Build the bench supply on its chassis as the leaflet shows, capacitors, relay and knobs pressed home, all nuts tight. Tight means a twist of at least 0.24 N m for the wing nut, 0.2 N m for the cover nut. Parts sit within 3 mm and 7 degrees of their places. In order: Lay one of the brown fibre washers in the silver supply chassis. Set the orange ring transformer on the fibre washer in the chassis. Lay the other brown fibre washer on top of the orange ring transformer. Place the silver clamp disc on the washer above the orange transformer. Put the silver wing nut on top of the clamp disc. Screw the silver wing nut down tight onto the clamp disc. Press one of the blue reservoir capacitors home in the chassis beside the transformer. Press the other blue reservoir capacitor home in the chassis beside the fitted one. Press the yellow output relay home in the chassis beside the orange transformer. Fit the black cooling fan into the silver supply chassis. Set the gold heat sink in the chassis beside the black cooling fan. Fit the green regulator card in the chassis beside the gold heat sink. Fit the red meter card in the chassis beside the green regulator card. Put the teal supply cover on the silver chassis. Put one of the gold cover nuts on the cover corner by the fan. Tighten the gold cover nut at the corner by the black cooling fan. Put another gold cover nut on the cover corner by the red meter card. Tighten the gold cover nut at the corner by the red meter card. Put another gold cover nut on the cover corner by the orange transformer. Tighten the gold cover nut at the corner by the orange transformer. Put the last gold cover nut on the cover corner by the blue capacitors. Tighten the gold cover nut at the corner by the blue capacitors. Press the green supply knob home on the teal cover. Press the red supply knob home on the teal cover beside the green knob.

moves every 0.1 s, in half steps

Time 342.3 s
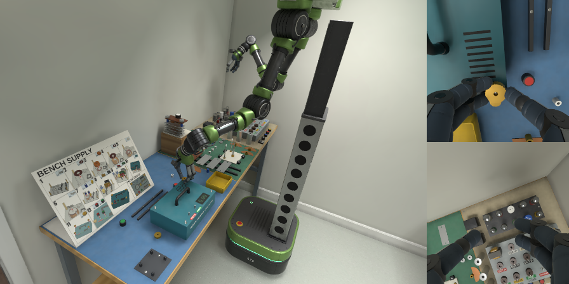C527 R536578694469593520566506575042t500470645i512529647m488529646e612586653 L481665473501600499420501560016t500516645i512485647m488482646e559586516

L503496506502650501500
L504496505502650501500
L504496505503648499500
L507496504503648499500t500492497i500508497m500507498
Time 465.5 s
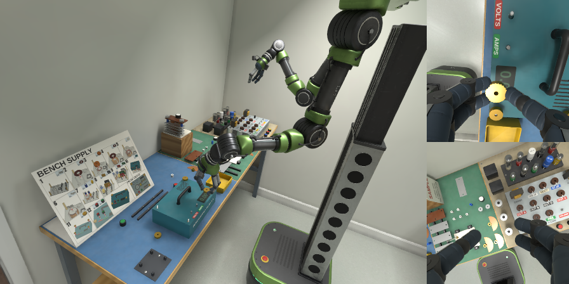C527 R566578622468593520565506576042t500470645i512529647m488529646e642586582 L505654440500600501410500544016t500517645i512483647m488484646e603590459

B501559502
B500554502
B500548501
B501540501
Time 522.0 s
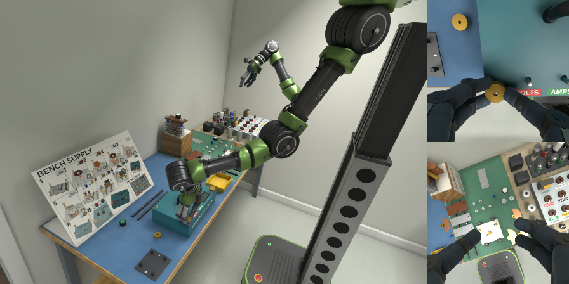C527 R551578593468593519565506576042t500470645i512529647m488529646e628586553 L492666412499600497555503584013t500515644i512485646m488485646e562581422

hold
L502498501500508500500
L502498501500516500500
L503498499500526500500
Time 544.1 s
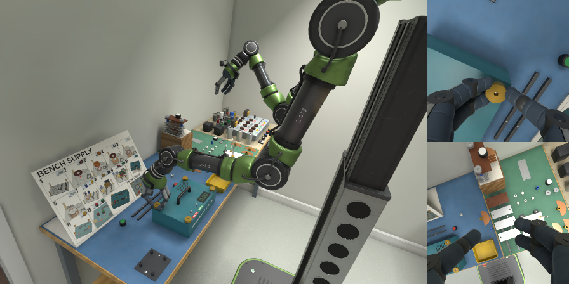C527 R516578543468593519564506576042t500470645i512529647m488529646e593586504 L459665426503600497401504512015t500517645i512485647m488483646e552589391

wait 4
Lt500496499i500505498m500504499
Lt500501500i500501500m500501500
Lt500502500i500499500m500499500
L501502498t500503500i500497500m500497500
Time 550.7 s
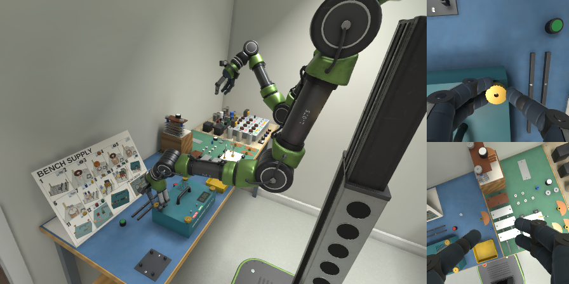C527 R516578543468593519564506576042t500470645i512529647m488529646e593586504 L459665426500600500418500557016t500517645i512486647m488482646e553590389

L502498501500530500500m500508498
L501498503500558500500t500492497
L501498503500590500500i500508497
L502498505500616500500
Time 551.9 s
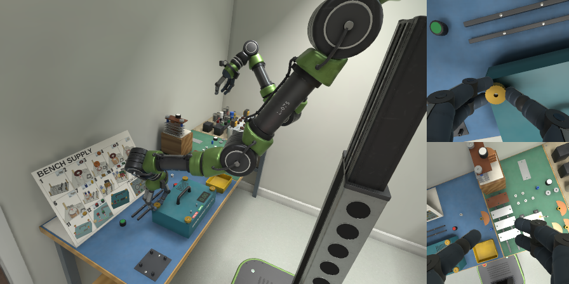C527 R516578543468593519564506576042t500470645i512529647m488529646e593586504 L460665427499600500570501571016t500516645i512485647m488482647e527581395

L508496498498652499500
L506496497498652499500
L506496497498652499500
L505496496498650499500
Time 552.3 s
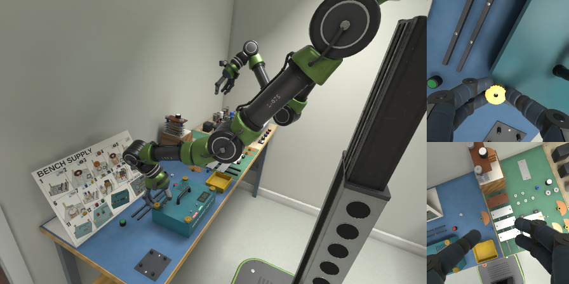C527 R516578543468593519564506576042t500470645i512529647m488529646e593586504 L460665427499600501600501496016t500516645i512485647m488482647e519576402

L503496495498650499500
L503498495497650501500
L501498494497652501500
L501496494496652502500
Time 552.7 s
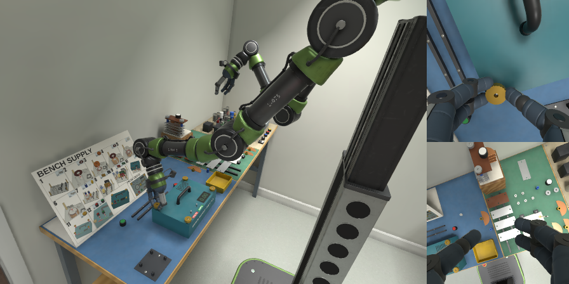C527 R516578543468593519564506576042t500470645i512529647m488529646e593586503 L460665426501600502557501418016t500516645i512486647m488482647e523578405

L498496495496652502500
L498496495498652503500
L496496495498652503500
L498496496498654503500
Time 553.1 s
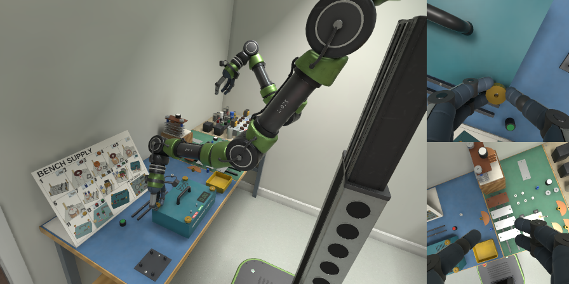C527 R516578543468593519564506576042t500470645i512529647m488529646e593586504 L460665426502600501477502403015t500517645i512486647m488482647e536584402

L497496498498654503500
L496496500500652504500
L496498500500650504500
L497498501502644505500
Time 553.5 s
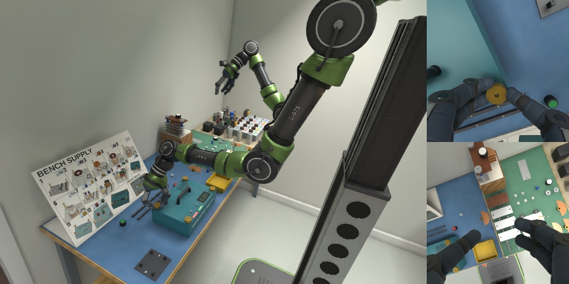C527 R516578543468593519564506576042t500470645i512529647m488529646e593586504 L460665426503600500413502451015t500517645i512486647m488483647e548588395

L499498502502624505500
L499498502503598506500
L499498502502564505500
hold
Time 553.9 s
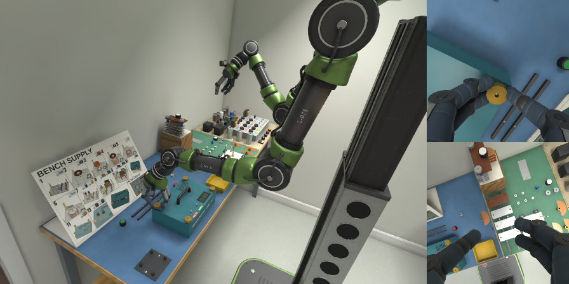C527 R516578543468593519564506576042t500470645i512529647m488529646e593586504 L459665426501600499400501509015t500517645i512487647m488483647e553590391

hold
hold
hold
L500498500502500501500
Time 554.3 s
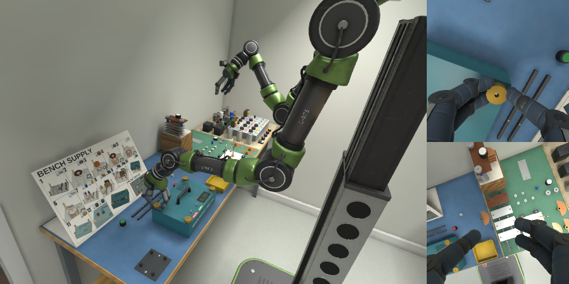C527 R516578543468593519564506576042t500470645i512529647m488529646e593586504 L459665426500600499401500515015t500517645i512487647m488483647e554590390

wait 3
Lt500495499i500504499m500504499
Lt500501500i500501500m500501500
Lt500502500i500499500m500499500
Lt500503500i500498500m500498500
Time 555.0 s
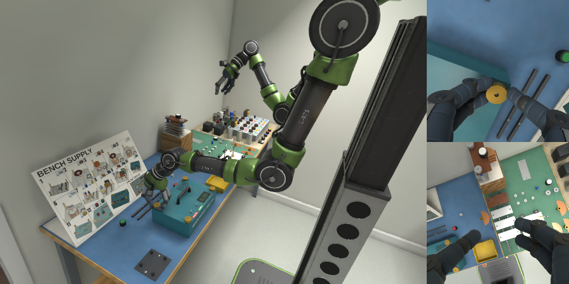C527 R516578543468593519564506576042t500470645i512529647m488529646e593586504 L459665426500600500401500515019t500519645i512485647m488481647e554590390

Lt500503500i500496500m500496500
Lt500503500
Lt500501500i500497500
Li500497500
Lt500501500i500496499
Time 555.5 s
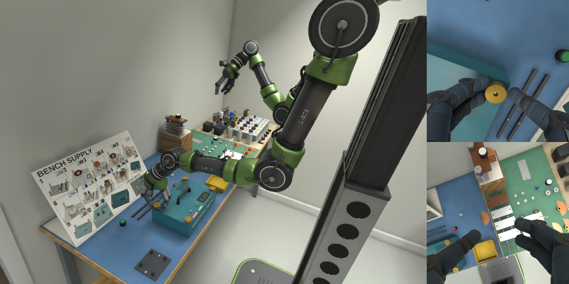C527 R516578543468593519564506576042t500470645i512529647m488529646e593586504 L459665426500600500401500515025t500522645i512481647m488478647e554590390

hold
L503494499
L502486501i500499500
L502478501500488500500
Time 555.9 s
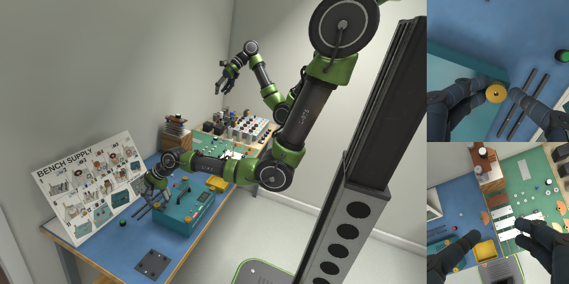C527 R516578543468593519564506576042t500470645i512529647m488529646e593586504 L459664426500600500401500515028t500523645i512478646m488478647e554590390

L502472501500466500500
L503476499501434498500
L503484499500400500500
L501490498500374500500
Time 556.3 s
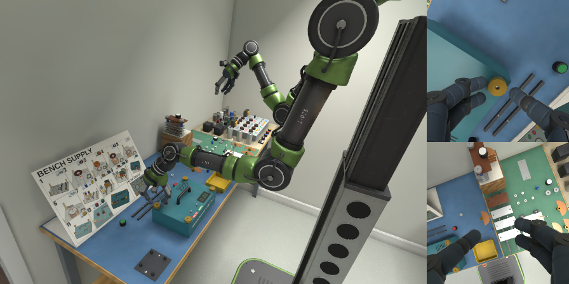C527 R516578543468593519564506576042t500470645i512529647m488529646e593586504 L460661426501600500401501486028t500523645i512478646m488478647e553589391

L501496498499360502500
L499496497499352502500
L501498498499350502500
L501496498497350501500
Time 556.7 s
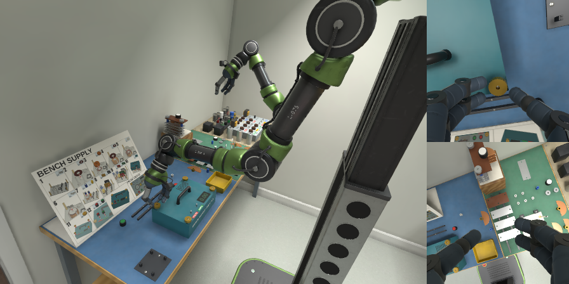C527 R516578543468593519564506576042t500470645i512529647m488529646e593586504 L460661426500600501440501420028t500523645i512478646m488478647e544587398

L503496499498350499500
L503498499498350499500
L504500498500350500500
L498506499501350498500
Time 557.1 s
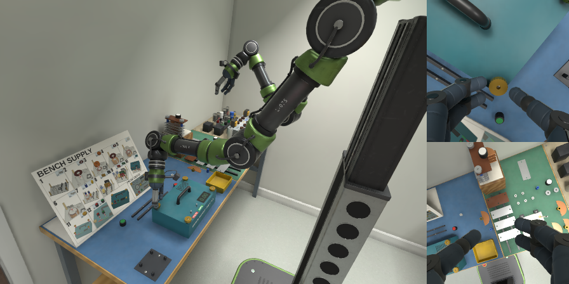C527 R516578543468593519564506576042t500470645i512529647m488529646e593586504 L460661427499600501509501400028t500523645i512478646m488478647e531581404

L493514501503352499500
L489518503503350499500
L494514503500348500500
L502500501501346498500
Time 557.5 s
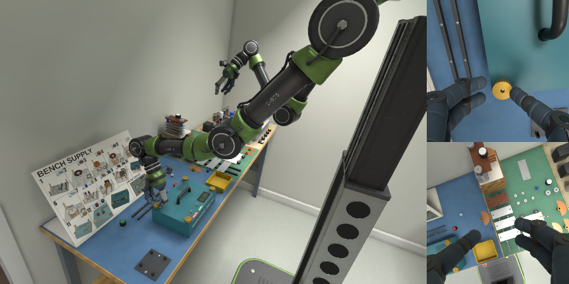C527 R516578543468593519564506576042t500470645i512529647m488529646e593586503 L458663427498600501585502448030t500524645i512478646m488478647e519575405

L510488499501348498500
L513480498502350497500t500498500
L514480496502350497500t500498500
L511484497503350495500
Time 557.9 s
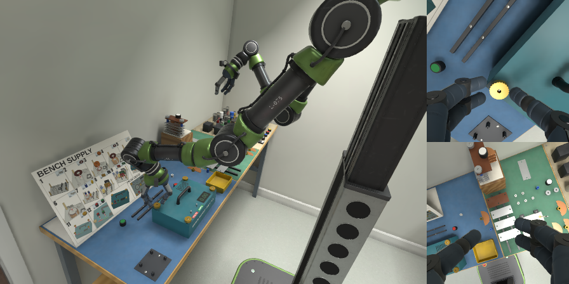C527 R516578543468593519564506576042t500470645i512529647m488529646e593586504 L459661427498600499596502529028t500523645i512478646m488478647e522578398

L508492498504350498500
L503494499503350499500
L503498499503350499500
L502498501503350499500
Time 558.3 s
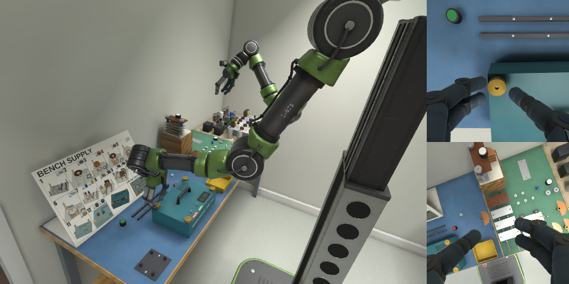C527 R516578543468593519564506576042t500470645i512529647m488529646e593586504 L460661427500600499543501590028t500523645i512478646m488478647e534585392

L503498499503350499500
L501498498502352501500
L501498498502354501500
L500498500501364503500
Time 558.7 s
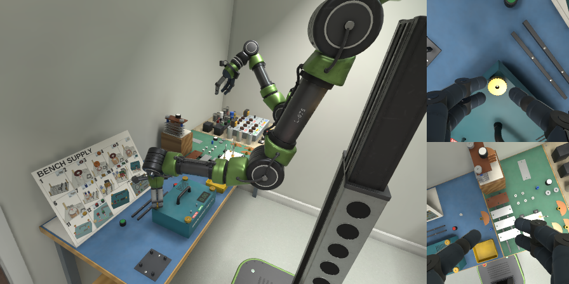C527 R516578543468593519564506576042t500470645i512529647m488529646e593586504 L460661427501600499463501593028t500523645i512478646m488478647e548589389

L499496502501384503500
L499500502501412503500
L500512500501448503500
L502520501
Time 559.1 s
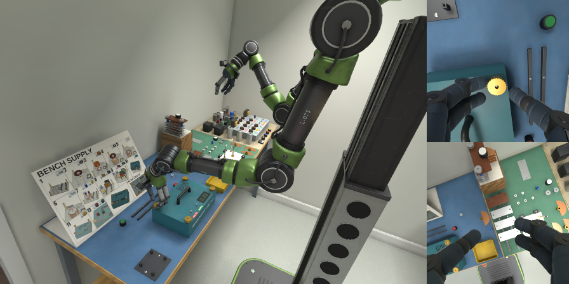C527 R516578543468593519564506576042t500470645i512529647m488529646e593586504 L459661427501600500420500560028t500523645i512478646m488478647e554590389

L503522499
L503518499
hold
hold
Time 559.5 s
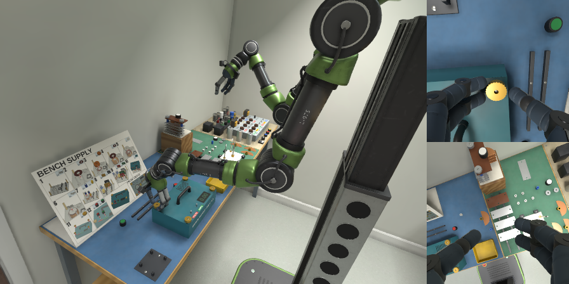C527 R516578543468593519564506576042t500470645i512529647m488529646e593586504 L459664427500600500418500557028t500523645i512478646m488478647e554590389

hold
hold
Lt500495500i500504500m500506499
hold
Lt500495500i500504500m500506499
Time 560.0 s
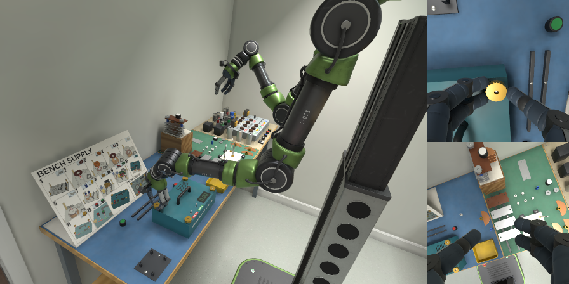C527 R516578543468593519564506576042t500470645i512529647m488529646e593586504 L459664427500600500418500557021t500519645i512481646m488482647e554590389

Lt500495500i500504500m500505500
Lt500501500i500504500m500499500
Lt500501500i500505500
Lt500495498i500502499m500504498
Lt500490497i500504498m500507498
Lt500491497i500503498
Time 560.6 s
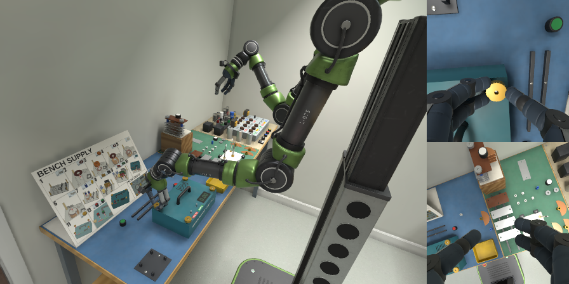C527 R516578543468593519564506576042t500470645i512529647m488529646e593586504 L459664427500600500418500557018t500518645i512483646m488483646e554590389

Li500504499
Lt500492497i500505498
Lm500507498
Li500506498
Lt500492497
L503498499500508500500t500491497
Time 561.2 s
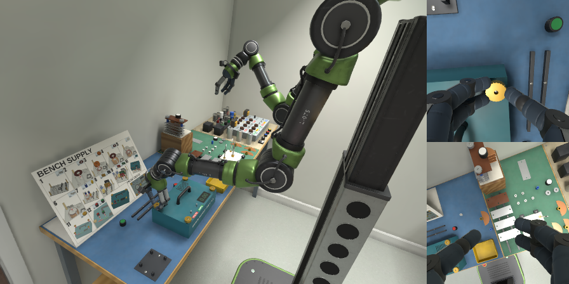C527 R516578543468593519564506576042t500470645i512529647m488529646e593586504 L459665427500600500418500557017t500517645i512483646m488483646e554590389

L503498499500528500500
L502498501500558500500
L502498501500590500500t500490497i500506498m500507498
L503498502500616500500t500489496i500507498m500508498
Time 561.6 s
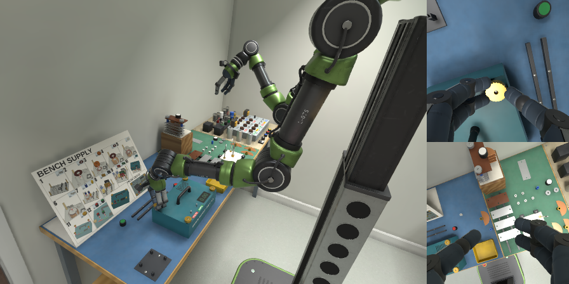C527 R516578543468593519564506576042t500470645i512529647m488529646e593586504 L459665427501600499441501580016t500517645i512483646m488484646e552589389

L503498502502634501500
L503498502502644501500
L504498500503650499500
L504498500503650499500
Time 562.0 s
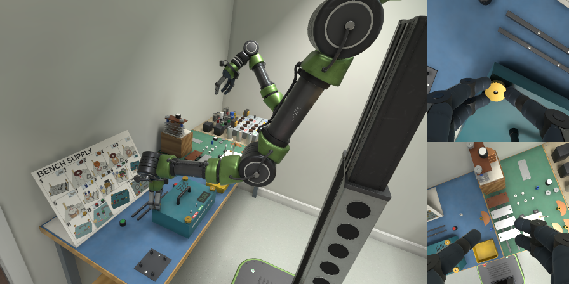C527 R516578543468593519564506576042t500470645i512529647m488529646e593586504 L460665427500600499505501600016t500516645i512483646m488484647e541587391

L505498498503650499500
L504498498501650498500
L504498498501650498500
L504498498499650497500
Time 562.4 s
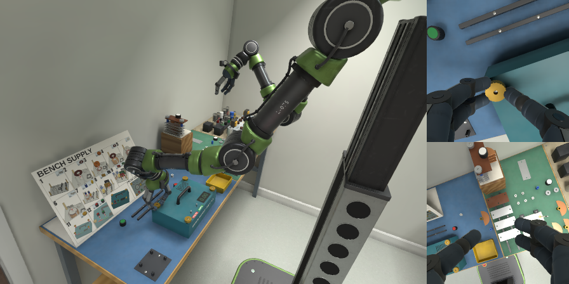C527 R516578543468593519564506576042t500470645i512529647m488529646e593586504 L460665427499600500583501556016t500516645i512483646m488484647e527581395

L504498498498650499500
L502498497498652499500
L502498497498652499500
L502498497498652499500
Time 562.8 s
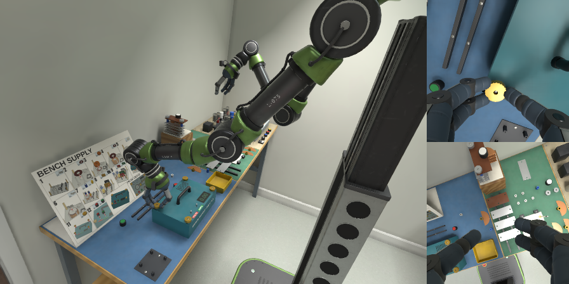C527 R516578543468593519564506576042t500470645i512529647m488529646e593586503 L460665426499600501597501476016t500516645i512483646m488484647e519576401

L500498496497652501500
L500498496497652501500
L499498497497652501500
L499498497497652501500
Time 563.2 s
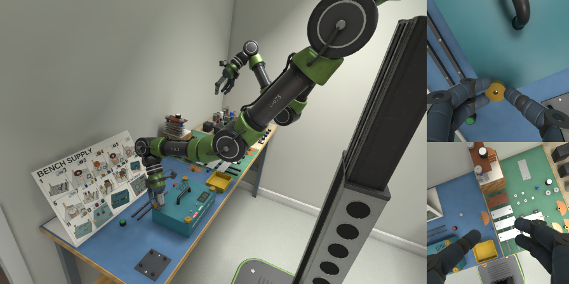C527 R516578543468593519564506576042t500470645i512529647m488529646e593586503 L460665426500600502557501418016t500516645i512483646m488483647e523578405

L498498499496652502500t500491497i500508497m500509497
L498498499498652503500
L498498499498652503500
L498498499498652503500
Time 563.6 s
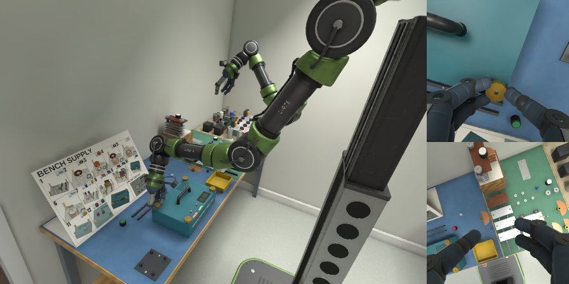C527 R516578543468593519564506576042t500470645i512529647m488529646e593586504 L459665426501600501467502405016t500516645i512484646m488484647e536584402

L499498502498652503500
L499498502500652504500
L501498503500650504500
L501500503502644505500
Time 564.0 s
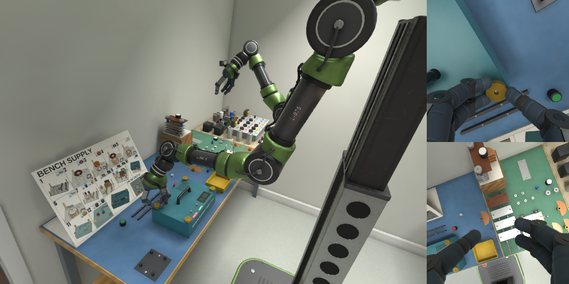C527 R516578543468593519564506576042t500470645i512529647m488529646e593586504 L459665426503600500408502460016t500517645i512484646m488484646e548588395

L502500501502626505500
L502500501502600505500
L502500501502564505500
hold
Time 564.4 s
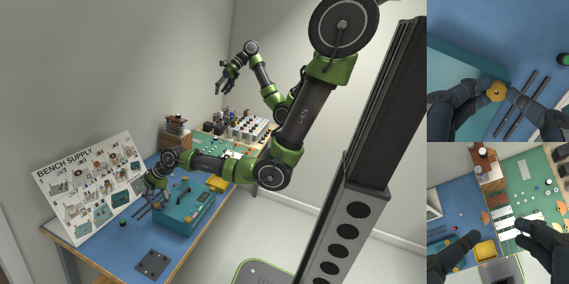C527 R516578543468593519564506576042t500470645i512529647m488529646e593586504 L459665427501600499401501512016t500517645i512484646m488485646e553590391

hold
L501500498
hold
hold
Lt500495498i500503499m500504498
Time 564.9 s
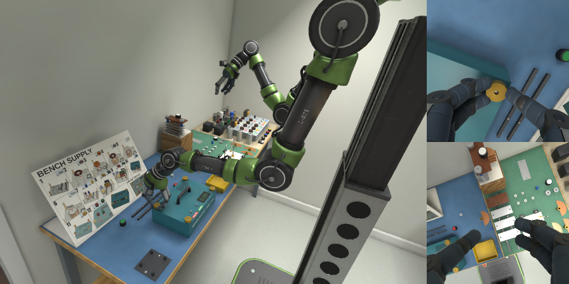C527 R516578543468593519564506576042t500470645i512529647m488529646e593586504 L459665427500600500401500515017t500518645i512484646m488484646e554590390

Lt500501500i500501500m500501500
Lt500502500i500499500m500499500
Lt500503500i500497500m500497500
Lt500503500i500496500m500496500
Lt500503500i500496500m500496500
Li500498500
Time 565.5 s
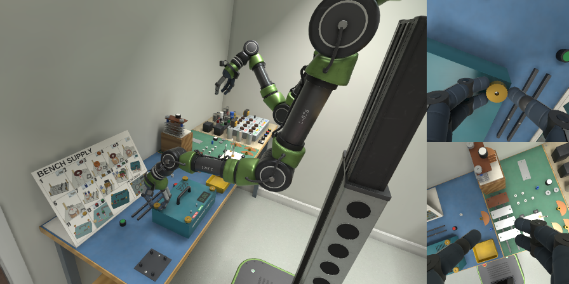C527 R516578543468593519564506576042t500470645i512529647m488529646e593586504 L459665427500600500401500515024t500522646i512480646m488481646e554590390

Li500499500m500498500
L502492501i500499500
L503486499m500499500
L501478498500488500500i500499501m500499500
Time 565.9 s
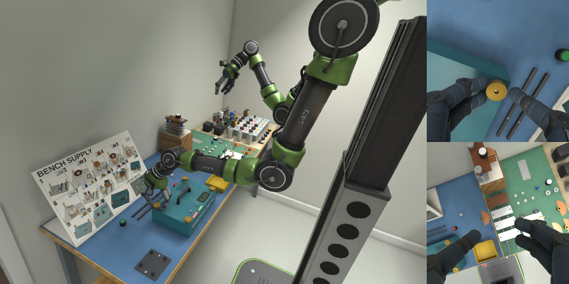C527 R516578543468593519564506576042t500470645i512529647m488529646e593586504 L459664427500600500401500514027t500523646i512479646m488479646e554590390

L502474497500466500500
L502476497500434500500
L502484497500400500500
L501492498500376500500
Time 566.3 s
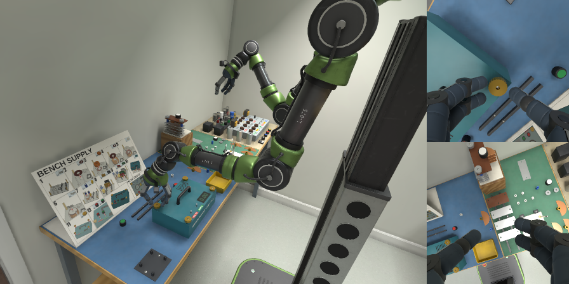C527 R516578543468593519564506576042t500470645i512529647m488529646e593586504 L460661426501600500403501477027t500523646i512478647m488478646e553590391

L499496497499360502500
L500498500499354502500
L501498498499350502500
L501498498499350502500
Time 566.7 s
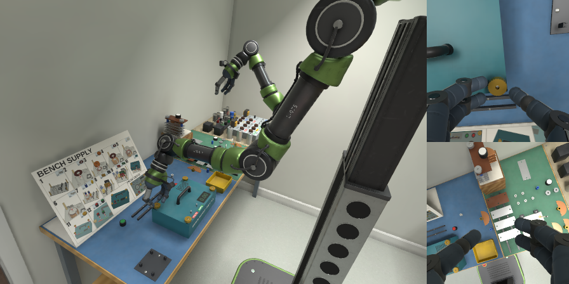C527 R516578543468593519564506576042t500470645i512529647m488529646e593586504 L460661426500600501449501414027t500523646i512478647m488478646e544587398

L501496498498350499500
L503498499499350497500
L501498498499350497500
L498506499501350498500
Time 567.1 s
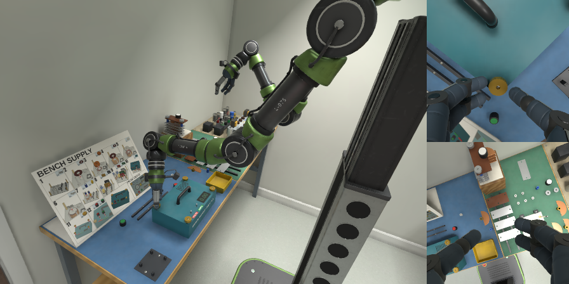C527 R516578543468593519564506576042t500470645i512529647m488529646e593586504 L460661427499600501529501404027t500523646i512478647m488478646e530581404

L493514501503352499500
L492518502503350499500
L494514503502348501500
L502502501501346498500
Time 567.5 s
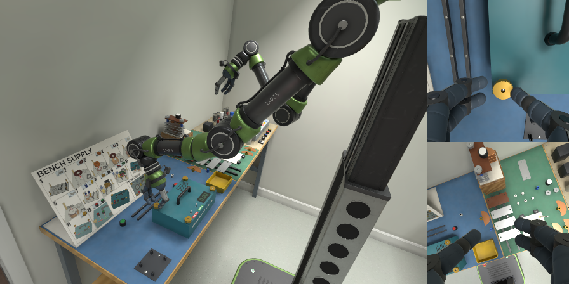C527 R516578543468593519564506576042t500470645i512529647m488529646e593586503 L458664427497600501590503457030t500525646i512478647m488478646e519575404

L510488499501348498500
L513480498502348497500
L511478497503350495500
L511484497503352495500
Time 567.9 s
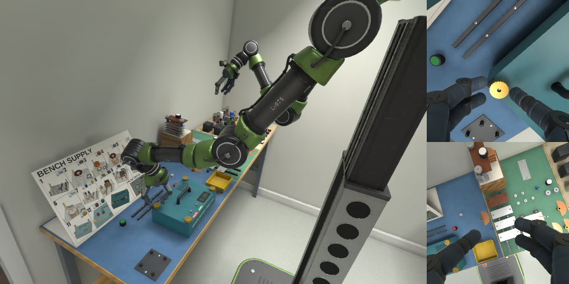C527 R516578543468593519564506576042t500470645i512529647m488529646e593586504 L459661427498600500592502539028t500523646i512478647m488478646e522579398

L508490498502352497500
L504496500503350499500
L503498499503350499500
L502498501503350499500
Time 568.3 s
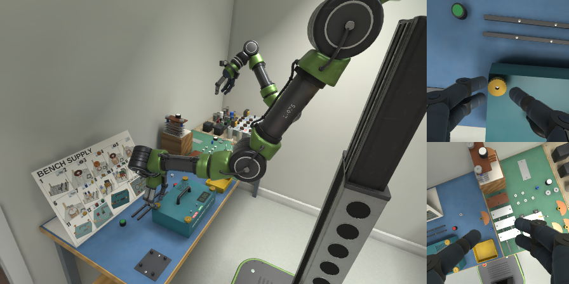C527 R516578543468593519564506576042t500470645i512529647m488529646e593586504 L460661427500600499534501594028t500523646i512478647m488478646e534585392

L501498498503350499500
L501498498502350501500
L501498498502352501500
L500498500501364503500
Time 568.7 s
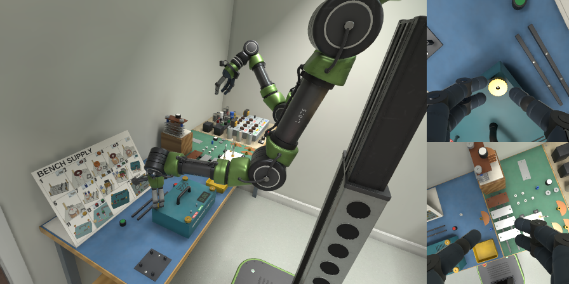C527 R516578543468593519564506576042t500470645i512529647m488529646e593586504 L459661426501600499453501588028t500523646i512478647m488478646e548589389

L502498501501384503500
L499500502502414504500
L501512503502448504500
L500520500501474503500
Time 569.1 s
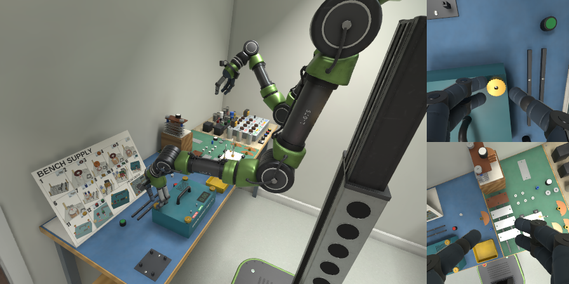C527 R516578543468593519564506576042t500470645i512529647m488529646e593586504 L459662427500600501419500558028t500523646i512478647m488478646e554590389

L503522499
L501518498
hold
hold
